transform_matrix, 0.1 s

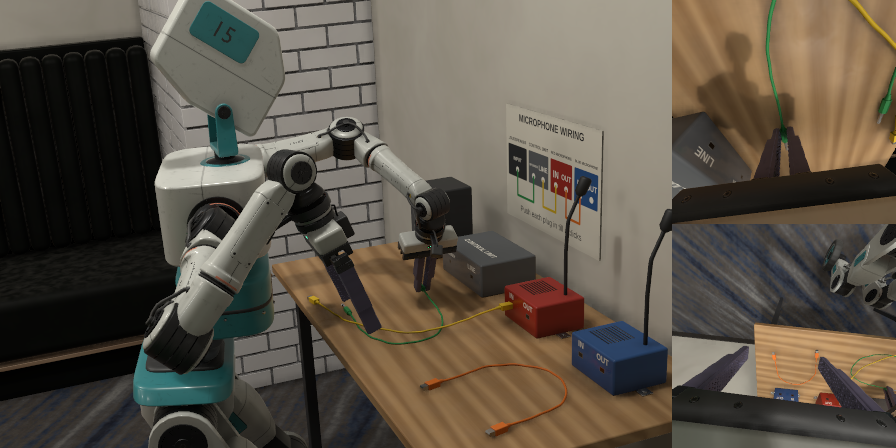R 276 -440 1052, 34 6 -94, -17 99 0, 128. L 497 181 819, -5 42 -91, -99 -13 -1, 12. Base. Camera 148 -1707 1609, 8 95 -31, 99 -10 -7
right matrix: -0.924 -0.171 0.341 0.276 -0.160 0.985 0.061 -0.440 -0.346 0.002 -0.938 1.052; gripper: 0.128
left matrix: 0.116 -0.992 -0.047 0.497 -0.899 -0.126 0.420 0.181 -0.422 -0.006 -0.906 0.819; gripper: 0.012
base: 0.000 0.000 0.000

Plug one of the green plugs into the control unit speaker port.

right matrix: -0.924 -0.171 0.341 0.276 -0.160 0.985 0.060 -0.440 -0.346 0.001 -0.938 1.052
left matrix: -0.052 -0.998 0.025 0.497 -0.902 0.057 0.427 0.195 -0.428 0.000 -0.904 0.834; gripper: 0.000
